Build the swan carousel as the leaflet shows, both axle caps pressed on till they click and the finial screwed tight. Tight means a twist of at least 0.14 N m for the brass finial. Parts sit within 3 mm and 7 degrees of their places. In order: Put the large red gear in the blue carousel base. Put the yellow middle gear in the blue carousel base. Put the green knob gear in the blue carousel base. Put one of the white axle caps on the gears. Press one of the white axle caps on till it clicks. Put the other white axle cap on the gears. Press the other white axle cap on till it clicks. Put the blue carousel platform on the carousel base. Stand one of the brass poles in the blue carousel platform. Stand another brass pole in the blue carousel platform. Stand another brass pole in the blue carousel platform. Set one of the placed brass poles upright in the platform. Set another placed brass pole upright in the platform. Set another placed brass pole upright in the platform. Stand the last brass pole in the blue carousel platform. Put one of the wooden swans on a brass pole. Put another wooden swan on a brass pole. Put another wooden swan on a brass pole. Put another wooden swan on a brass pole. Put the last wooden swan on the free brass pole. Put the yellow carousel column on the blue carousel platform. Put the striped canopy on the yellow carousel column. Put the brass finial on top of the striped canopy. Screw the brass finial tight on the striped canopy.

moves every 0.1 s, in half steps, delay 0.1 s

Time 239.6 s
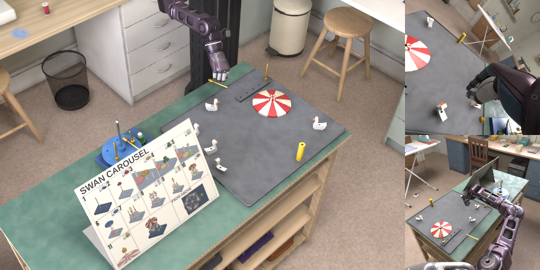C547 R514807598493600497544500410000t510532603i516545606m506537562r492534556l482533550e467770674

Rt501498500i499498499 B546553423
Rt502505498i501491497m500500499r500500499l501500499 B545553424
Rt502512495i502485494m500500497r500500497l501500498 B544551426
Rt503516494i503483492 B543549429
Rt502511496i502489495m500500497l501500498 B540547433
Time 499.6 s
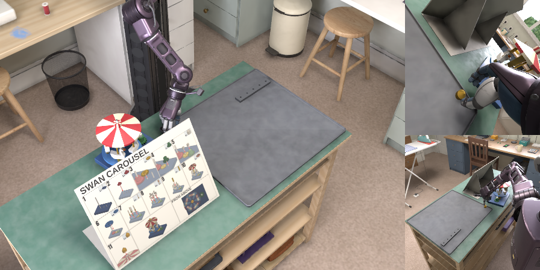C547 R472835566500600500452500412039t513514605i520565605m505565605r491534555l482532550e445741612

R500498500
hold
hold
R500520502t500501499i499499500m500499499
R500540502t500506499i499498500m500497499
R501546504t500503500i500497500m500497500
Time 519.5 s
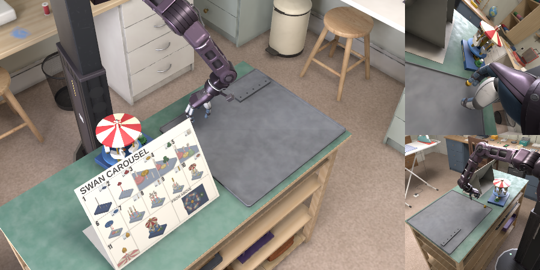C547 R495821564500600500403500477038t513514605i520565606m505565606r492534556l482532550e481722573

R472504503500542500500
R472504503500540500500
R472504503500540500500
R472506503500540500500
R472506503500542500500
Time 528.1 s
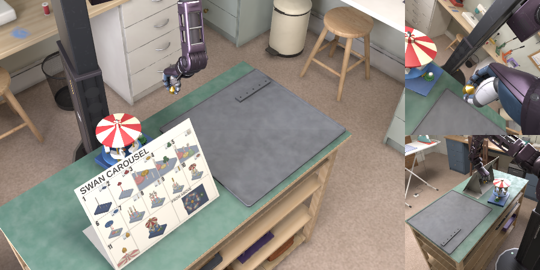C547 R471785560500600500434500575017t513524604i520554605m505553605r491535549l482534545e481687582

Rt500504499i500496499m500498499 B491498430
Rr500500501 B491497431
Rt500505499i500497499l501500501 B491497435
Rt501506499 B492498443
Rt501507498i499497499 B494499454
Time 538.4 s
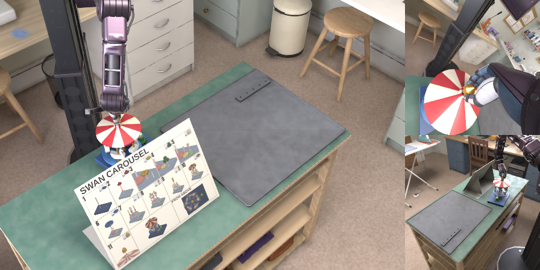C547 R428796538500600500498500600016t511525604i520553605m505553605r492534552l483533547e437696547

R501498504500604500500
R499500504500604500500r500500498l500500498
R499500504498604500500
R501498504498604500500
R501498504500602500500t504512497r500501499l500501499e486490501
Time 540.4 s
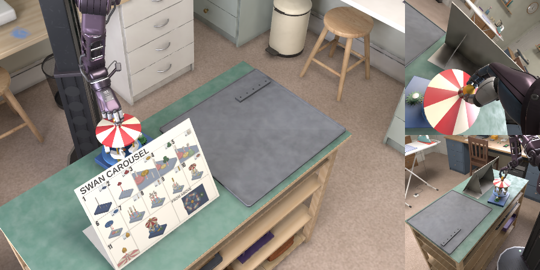C547 R428796538500600500551500414016t512524604i520553605m505553605r491535547l482535543e426689547

R503500504500474500500t500498500i500502500m500502500
R503500504500458500500t500496500i500504500m500504500
R501500504498444500500i500504500m500505500
R500498502498436500500m500503500
R500498502500428500500i500502500m500502500r500500501l500500501
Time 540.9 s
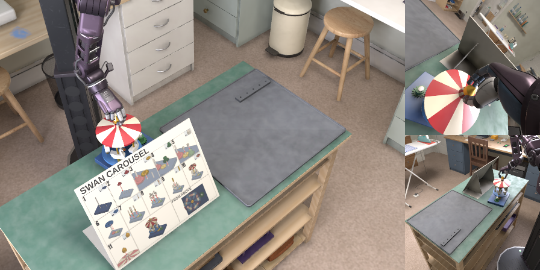C547 R428796538500600500575499434025t512520604i520558605m505557605r491535547l482535543e426689547

R500500502500426502500r500500503l500499503
R500500502500424502500m500501500r500499503
R500500502500420500500r500499506l501499504
R501498504500414500500r500499504l500500503
R501500504502412500500r500500504
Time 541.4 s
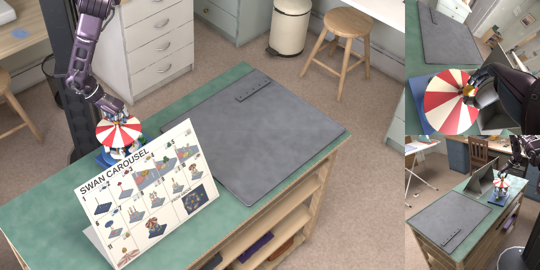C547 R428796537500600499600500494027t512519604i520559605m505559605r491534552l482534547e426691546

R503498504502408500500l500500501
R500500502500406500500l500500501
R501498504500404500500r500500501e524516499
R501500504500402500500l501500501
R501500504500402500500
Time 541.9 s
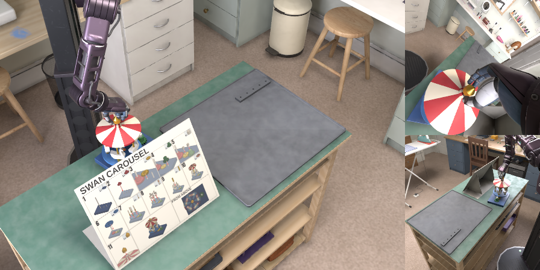C547 R428796538500600500573500569027t512519604i520559605m505559605r491534555l481534549e429694546

R500500502500402500500
R500498502500400502500l500499501
R500498502500402502500
R500498502500402500500
R500498502500402500500e539496515
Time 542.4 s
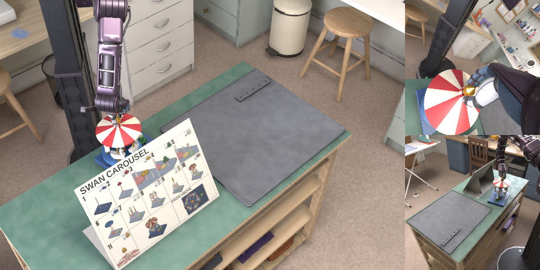C547 R428796538500600500496500600027t512519604i520559605m505559605r491534556l482533550e435695547

R501498504498402500500
R501500504498408502500
R501498504500440502500
hold
R498498502500496500500
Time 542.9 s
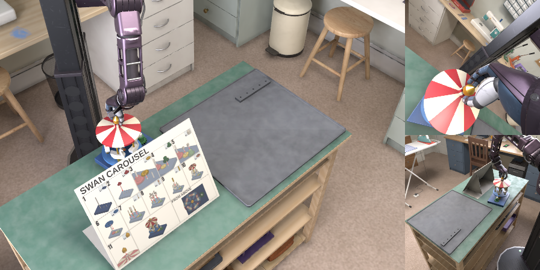C547 R428796538500600500433500574027t512519604i520559605m505559605r491534556l482533550e445693551

hold
R500500502
Rt501505500i500494500m500496500
R500500502500502500500
R498498502500504500500i499494500m500495500
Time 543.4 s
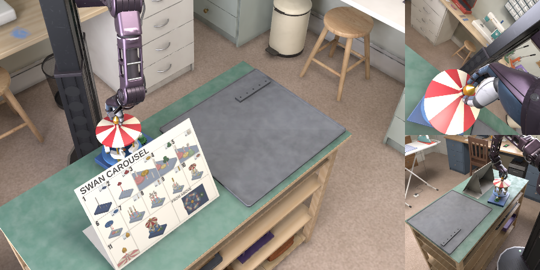C547 R428796538500600500433500574023t512522604i520556606m505557605r491534556l482533550e445693551

R498498502500506500500t500504500i499499499m500495500
R500500502500514500500t500502500i499497499m500499500
R500500502500526500500t501507498i499495499m500499499r500500498l501500499
R500500502500550500500t501508498m500498499l501500498
R500500502500578500500m500498499r500500497
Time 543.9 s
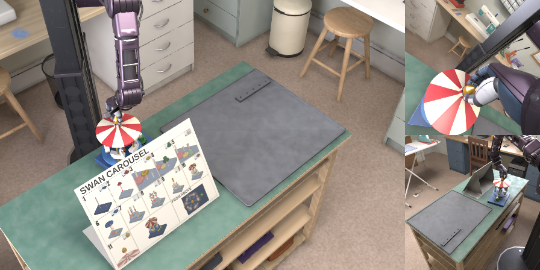C547 R428796538500600500444500583018t512524604i520554606m505554605r491534555l482533550e443694550

R498500502500598500500t502508498i500494498m500496499l501500498
R499500504500604500500t502509498i499493498r500500498l501500498
R499500504500604500500t503510497i499493498r500500498e470506490
R501498504500606500500t504512497i499493498m500496498r500500498l500500498
R500498502500606500500r500500498l500500498
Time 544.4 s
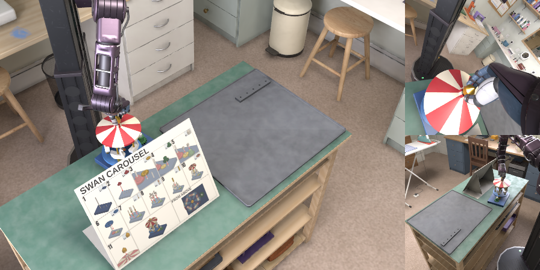C547 R428796538500600501524500597016t511524604i520553605m505553605r492534552l483533547e434696547

R501498504500606500500r500500498
R501500504498606500500r500500498l500501498
R501500504498606500500
R501498504500604500500e486490501
R501498504500600500500r500501499l500501499
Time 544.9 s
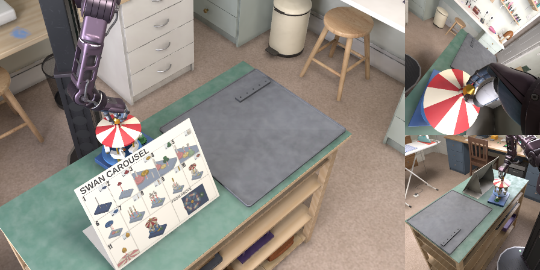C547 R428796537500600500592500540016t511524604i521553605m506552604r492534549l482534544e428693546

R501498504500596500500
R501498506500590500500
R501500506500586500500
R503500506500584500500t505512496m499497499r500501499
R503498506500580502500
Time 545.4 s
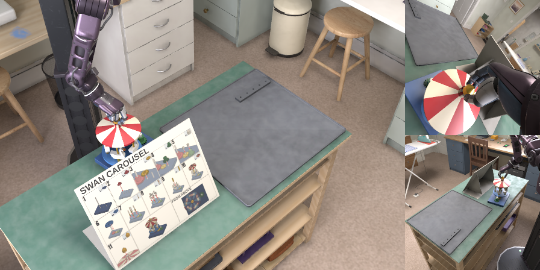C547 R428797537501600500593499463016t511524604i521553605m506553604r492535548l482535543e425690547

R503498506500576502500
R503498506500574500500
R505498505500572500500
R503498506500556500500
R503498506500530500500
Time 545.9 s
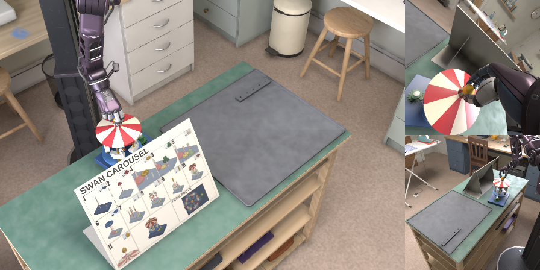C547 R428797537500600500552500414016t512524604i521553605m505552604r492535547l482535543e425689547

hold
R505498503
hold
Rt503509498i499494499m500498500
R505498503498496500500t501503500i499498500m500499500
R505498503500490500500t500499500i500501500m500501500
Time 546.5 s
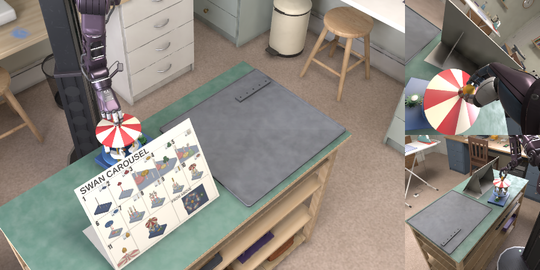C547 R428796538501600500544500410016t512524604i521554606m505552605r492535547l482535543e425689547

R505500503500474500500t500497500i500503500m500503500
R503500504500458500500t500497500i500504500m500504500
R503500504500442500500i500503500
R500500502500432502500i500504500m500502500r500500501l500500501
R500500502500426500500i500502499m500502500r500500503l500500502
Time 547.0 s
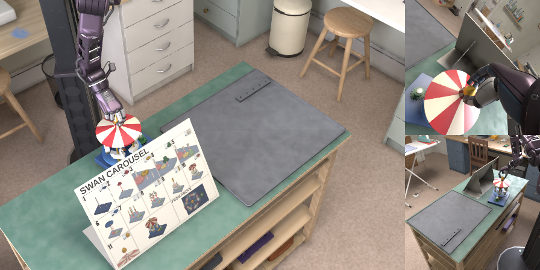C547 R428797538500600500571500429024t512521604i521558606m505556605r492535547l482535543e425689547

R500498502500424500500t501499500m501502500r500499503l500499502
R501498504500422500500r500497503l501498503
R501498504500418500500r500498503l501498503
R501500504500414500500
R500500502500410500500i499500500m500501500r500500502
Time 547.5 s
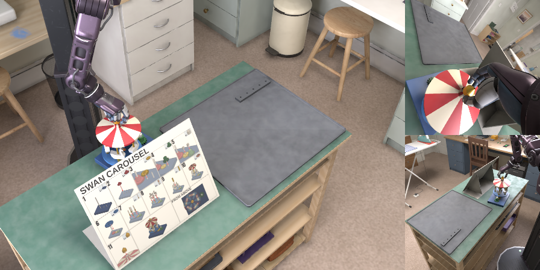C547 R428796538500600500599500489027t513520604i521559605m505558605r492533552l482532547e425690547

R500500502500406500500l500500502
R501498504500402500500r500500502
R501498504500400500500
R501500504500398502500l500500501
R501500504500398502500r500501501
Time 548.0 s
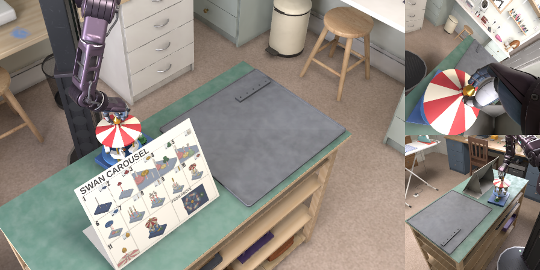C547 R428796538501600500574500567027t513520604i520559605m505559605r492533554l482532549e428694546

R500500502500398502500e529512503
R500498502500398500500
R500498502500396500500
R501498504500398500500
R501498504500402502500
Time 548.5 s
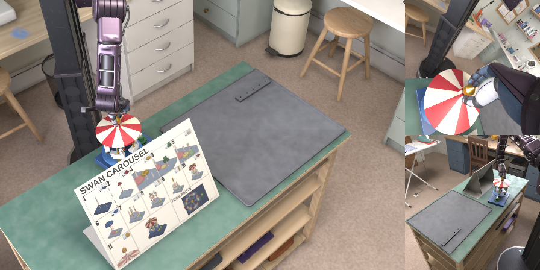C547 R428797538501600500494500600027t513520604i520559605m505559605r492534555l482532550e434695547

R500500502500436502500e530498510
hold
hold
R498498502
hold
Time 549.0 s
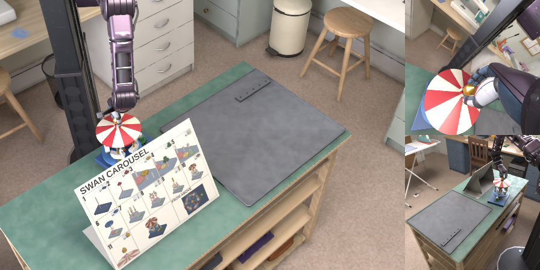C547 R428797538500600500458500591027t513520604i520559605m505559605r492534555l482532550e440695549

Rt500504500i500496500m500496500
hold
R500500502500504500500t500504500i500496500m500496500
R500500502500506500500t500502500i500496500m500496500
R498498502498514500500t500499500i500496500m500496500
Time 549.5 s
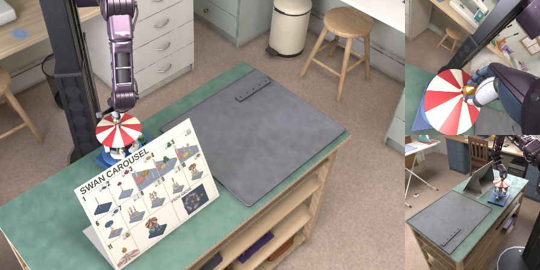C547 R428797538500600501460499592020t513523604i520555605m505555605r492534555l482532550e440695549

R500498502498526500500t500501500i500501500m500501500
R500500502500548500500t501506498i500499499m500499499r500500499
R500500502500572498500t501512497i500498499m500497498r500500497l500501498
R498500502500590498500t501510497i499496499l501500498
R499498504500594500500t501510497i499496499m499495498l501500498
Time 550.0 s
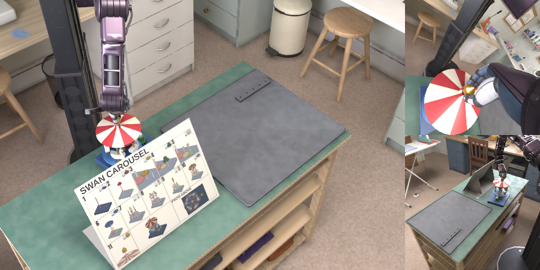C547 R428797537500600500498500600018t512524604i520555605m506555605r492534554l482533549e436695547

R501498504500596500500i499495499r500500498l501500498
R501500504500596500500t502510498m499494498r500500498
R501500504500596498500r500500498l500500498e481496497
R501498504500596498500
R503498504500596500500t503511497r500500498l500500498
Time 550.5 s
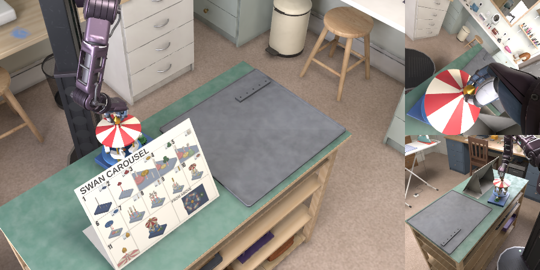C547 R428797538500600500573500569017t512524604i520553605m505554604r492534551l483533546e429695546

R503500504500594500500
R503500504500592500500
R501498504500588500500m501496499r499501498l500501499
R503498504500584500500
R503500504500580500500
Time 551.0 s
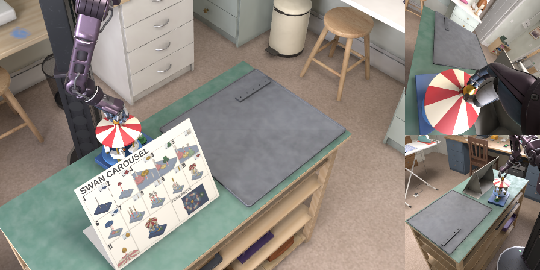C547 R428797538500600500600500496017t513524604i520554605m505554605r492534548l482533544e425691546

R503500504498576500500
R502500502498572500500
R503498504500570500500
R503498504500568500500
R503500504500554500500t502509498r500501499l500501499
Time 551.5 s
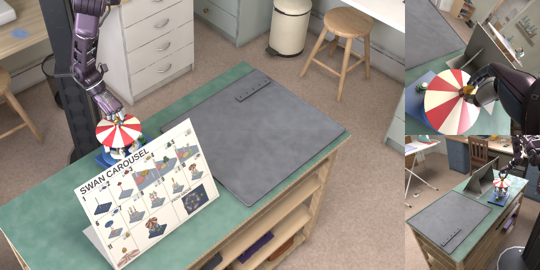C547 R428797538501600500577499437017t513524604i520554605m506554605r491534548l482534544e423689547

Rt502510497m499495498
R502500502500508500500
Rt502509498i499497499r500501500
Rt502507499m500497499
hold
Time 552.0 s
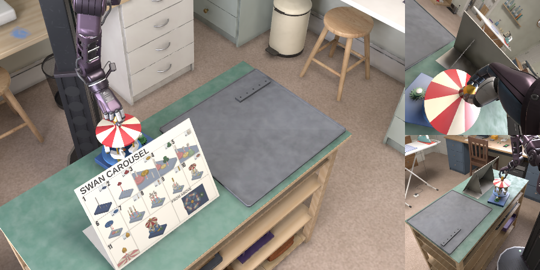C547 R428797538501600500564500423017t513524604i520554605m505554605r492536547l482535543e423689547

Ri500498499
hold
R504500501
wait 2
Rt501510497i499497499m500496498
Rt501511497
Rt501509498m500497499
R502500502500496500500t500503500i500499500m500499500
R502500502500490500500t500499500i501501500m500501500
R502500502500474500500t500497500i501504500m500504500
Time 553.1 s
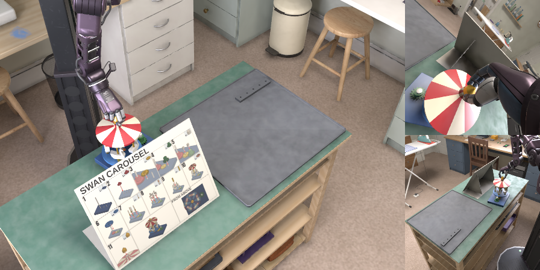C547 R428797538501600500566500425018t513523605i519554604m505554605r492536547l482535543e423689547

R502500502498458500500t500497500i500504500
R500500502498444500500i500501500
R500498502500434500500
R500498502500428500500i500499500
R500498502500426500500t500499499m500501500r500500501l500500501
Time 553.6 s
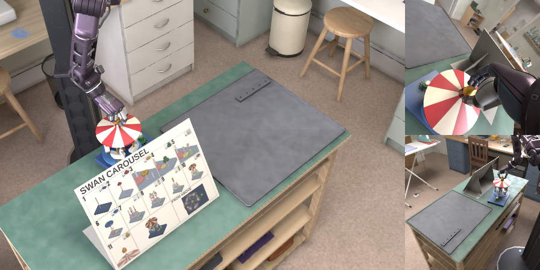C547 R428797538501600500591499459025t513520605i520556604m505558605r492536547l482535543e423689547

R500500502500422500500t500499500i500502501l500500502
R500500502500420502500r500498505l501498503
R501500504500416502500r500499503l501498504
R501498504500410500500t500501500i500501500r500497504l500499502
R501498504500406500500i500501500r500498503l500500502e526520497
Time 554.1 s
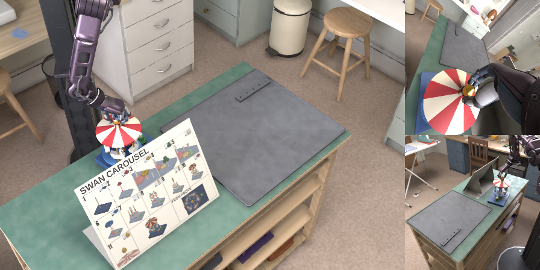C547 R428797537500600500596500527027t513519605i520558605m505559605r492534551l482533546e425692546

R500500502500404500500r500499503
R500500502500402502500
R500500502500402500500l500500501
R501498504500404500500r500501501l500500501
R501498504500402500500l500500501
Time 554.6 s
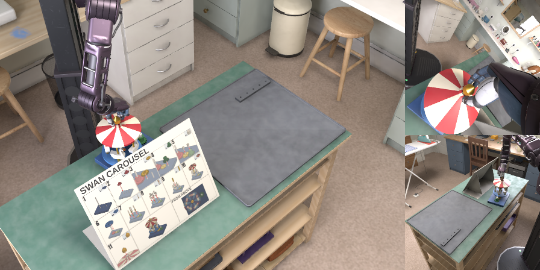C547 R428797537501600500545500590027t513519605i520559605m505559605r492533554l482533548e430695546

R500498502500402502500l500500501
R500500502500402502500r500500501l500500501
R500500502500402502500
R500498502498404500500e542492516
R501498504498402500500
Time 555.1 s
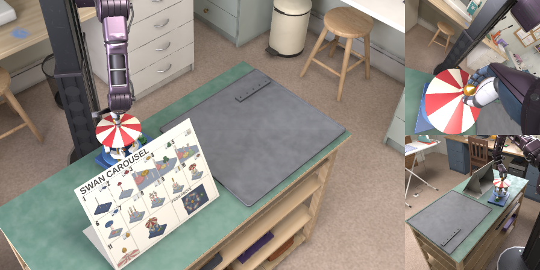C547 R428797537500600500462500592027t513519605i520559605m505559605r492534556l482533550e437695547

R501498504500408500500
R501498504500440500500
R500498502500476500500
hold
hold
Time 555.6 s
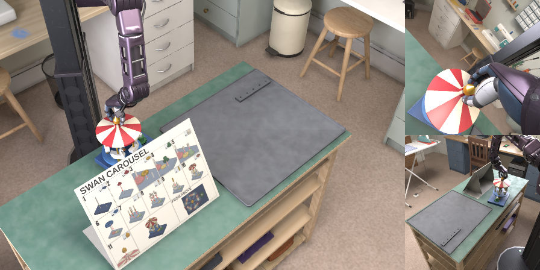C547 R429797537500600500421500561027t513519605i520559605m505559605r492534556l482533550e445692552

hold
hold
R497498505
hold
hold
hold
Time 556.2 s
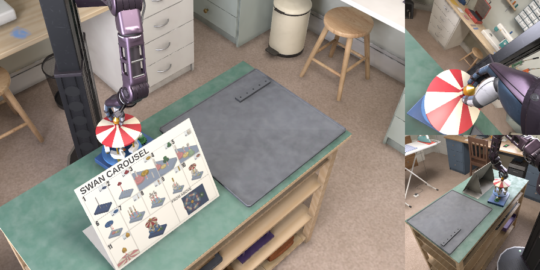C547 R428797538500600500421500561027t513519605i520559605m505559605r492534556l482533550e445692552

Rt500506500i500495500m500496501
R500500502500502500500
R500500502500504500500t500506500i500495500m500495500
R499498504500508500500t500502499i500499500m500499499
R499498504500520500500t500506498i500498499m500498499r500500499
R498500502500536500500t501511496i499496498m500496498r500500497l501500498
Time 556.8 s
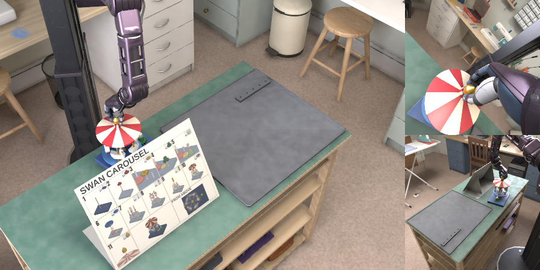C547 R428797538501600500423500563019t513523605i520555606m505555605r492534556l482533550e444692552

R498500502500562500500t501513496i499495498m500495498
R499498504500586500500
R499498504500598500500i499496499r500500498l501500498
R499498504500600500500r500500498
R501498504500600500500r500500498l500500498e473510489
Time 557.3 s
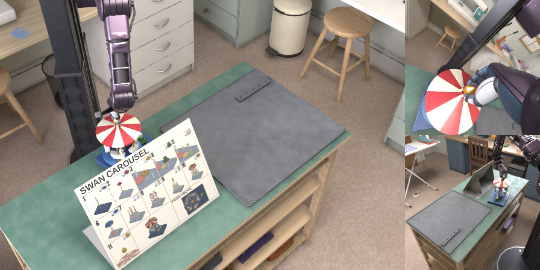C547 R428797538500600500469500595017t512524604i520554605m505554605r492533553l482533547e437694548

R501498504500600500500
R501498504500600500500t503511497m499495498r500500498l500500498
R501498504500602500500
R501498504500602500500
R503498504500600500500r500501498l500501499
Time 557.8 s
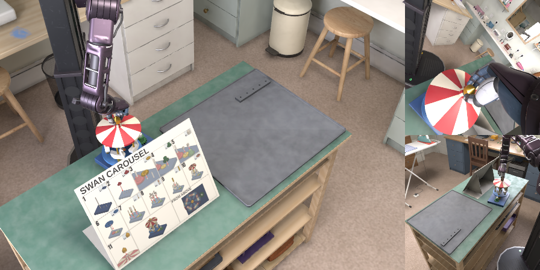C547 R428797538500600500552500585017t513524604i520554605m505554605r492533550l482533545e430695546

R503498504498598500500
R503498504498596500500
R503498504498594500500
R502498502500590500500
R502498502500586500500t501511497r499501499l500501499
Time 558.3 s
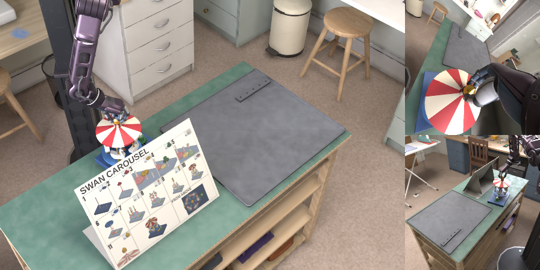C547 R428797538500600500598500517017t513524604i519553605m505554604r492534548l482534544e424691546

R502498502500580500500e494492503
R502498502498576500500
R502498502498574500500
R502498502498572500500
R502498502500570500500
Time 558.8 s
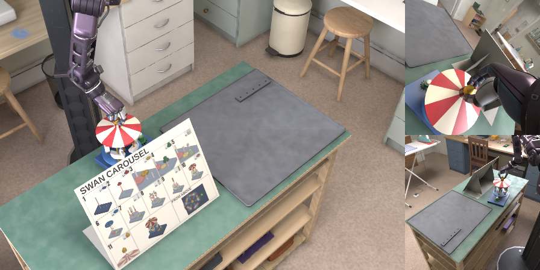C547 R428797538500600500587500450017t513524604i519553605m505554604r491535547l482535543e422689547

R502498502500568500500
R500498502500564500500
R500498502498542500500
hold
hold
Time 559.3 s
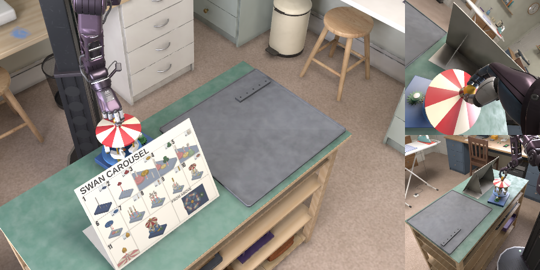C547 R428797538500600500549500413017t513524604i519553605m505554605r491535547l482535543e423689547

hold
Rt500509498i500497500r500501500
Rt500507499i500498500m501497499
R502498500
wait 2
Rt501510497m500496498
Rt501511497i499497499
Rt501512496i499496498m499495498
R502498500500498500500t500506498i500498499m500498499
R502498500500494500500t500499500i501500500m500500501
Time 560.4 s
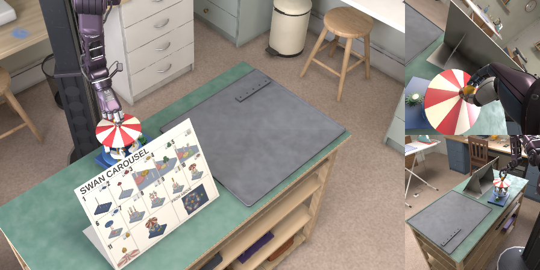C547 R428797538500600500548500412017t513524605i520553605m506554604r491536547l482535543e423689547

R502498500500482500500t500498500i500503500m500503500
R500498502500466500500t500496500i500505500m500505500
R500500502500452500500m500504500
R500500502500440500500i500503501
R501500504500432500500r500500501l500500501
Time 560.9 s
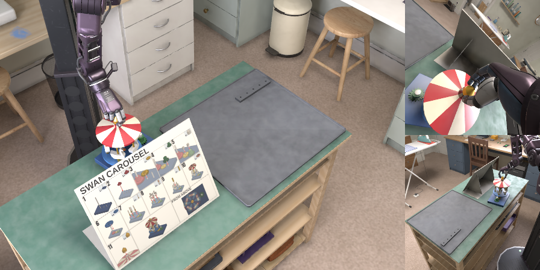C547 R428797537500600500565500424026t513519605i520557605m505558605r491536547l482535543e422688547

R501498504500428500500l500499503
R501500504500426500500r500498505
R500500502500424500500t500501500m500501500r500499503l501498504
R500500502500420500500l500500503
R501498504500416500500r500500502
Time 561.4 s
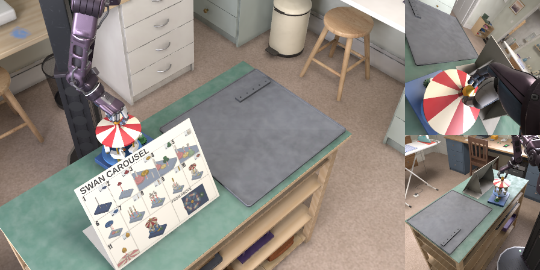C547 R428797537500600500597500476027t513519604i520559606m505558605r491534551l482534546e422690546

R501498504500412502500l500500501
R501500504500408502500l500500501
R501500504500404500500r500500502
R501500504500402500500l501500501
R500498502500400500500r500500502
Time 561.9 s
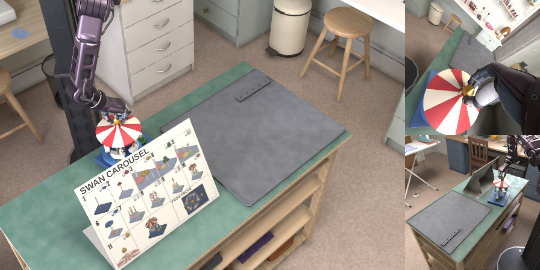C547 R428797537500600499586500551027t513520604i520559606m505559605r492534553l481534548e425693546

R500500502500400502500
R501500504500398502500l500499501
R501500504500398502500
R500498502500400500500
R498498502500400500500e538502509
